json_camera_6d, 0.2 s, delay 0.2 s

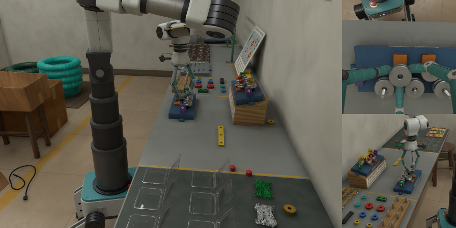R 44 -87 1285, 2 90 43, 58 -36 73, 33, tips 0 -21 199, 21 12 199, -19 12 199. Base. Camera 544, 0 -91 -42
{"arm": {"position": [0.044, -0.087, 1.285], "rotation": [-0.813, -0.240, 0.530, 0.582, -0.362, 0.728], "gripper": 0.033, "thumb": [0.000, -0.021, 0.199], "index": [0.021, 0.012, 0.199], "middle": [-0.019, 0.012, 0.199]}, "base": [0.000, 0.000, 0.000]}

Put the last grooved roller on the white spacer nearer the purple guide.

{"arm": {"position": [0.044, -0.067, 1.295], "rotation": [-0.813, -0.240, 0.531, 0.582, -0.362, 0.728], "gripper": 0.018, "thumb": [0.000, -0.003, 0.194], "index": [-0.004, -0.002, 0.190], "middle": [0.007, -0.001, 0.189]}, "base": [0.000, 0.000, 0.000]}
